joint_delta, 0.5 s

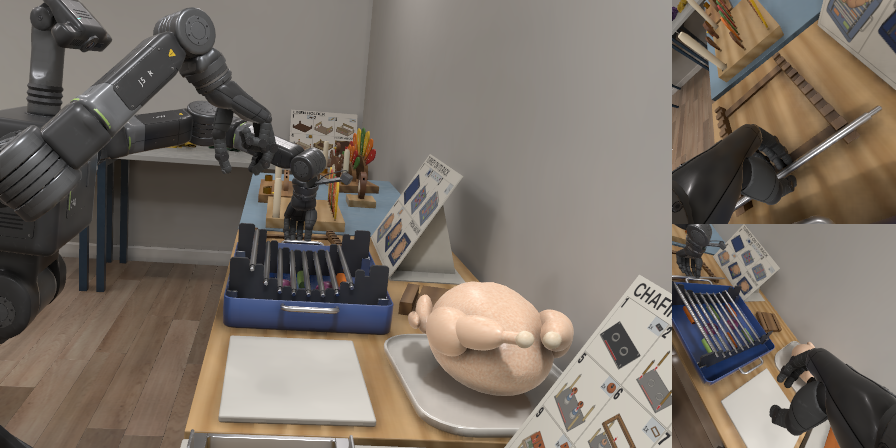R joints 112 67 -63 107 98 -93 19, 422 -293 1182, 0 0 -100, 90 43 0, 32, tips 15 23 124, 23 71 125, 7 70 126, -10 40 66, -21 39 60. L joints 107 42 -117 74 90 -86 126, 564 351 891, 4 -32 -95, 11 -94 32, 16, tips 15 -31 125, 21 -62 125, 4 -62 126, -13 -63 122, -27 -65 109. Torso joints 255. Base. Camera 488 -1456 1349, 8 97 -21, 99 -6 8

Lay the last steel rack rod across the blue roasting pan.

R500500500500500500500499t500501500i500500500m500499500l500500500 L495500500499498504501493t500495500i500503501m500505500r500505500l500504500 B500500500
